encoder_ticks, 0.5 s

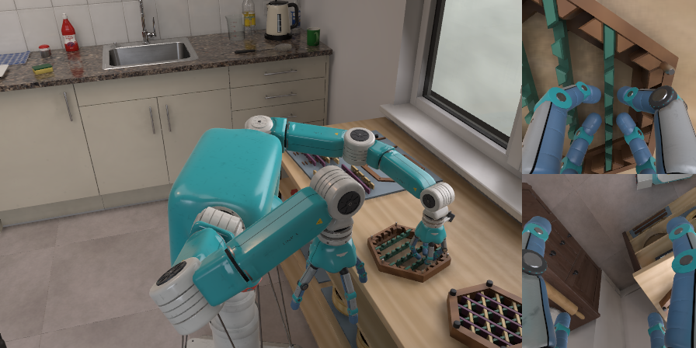R joints 167 108 -126 110 120 -115 -1, 303 -445 344, 0 0 -100, 83 56 0, 126, tips 0 -73 123, 72 0 123, 0 72 123, -72 0 123. L joints 93 18 -85 48 -84 80 47, 587 59 25, 1 0 -100, 100 -1 1, 26, tips 0 20 123, 20 0 123, 0 -20 123, -20 0 123. Torso joints 316. Base. Camera 293 -1094 974, -14 85 -51, 99 15 -3
3945,3278,611,3304,3415,738,2040,126,0,-73,123,72,0,123,0,72,123,-72,0,123,3107,2255,1086,2594,1093,2959,2584,26,0,20,123,20,0,123,0,-20,123,-20,0,123,316,0,0,2048

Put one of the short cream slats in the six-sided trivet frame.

3945,3277,611,3304,3416,739,2041,126,0,-73,123,72,0,123,0,72,123,-72,0,123,3138,2380,1100,2773,1110,2992,2688,27,0,20,123,20,0,123,0,-20,123,-20,0,123,316,0,0,2048
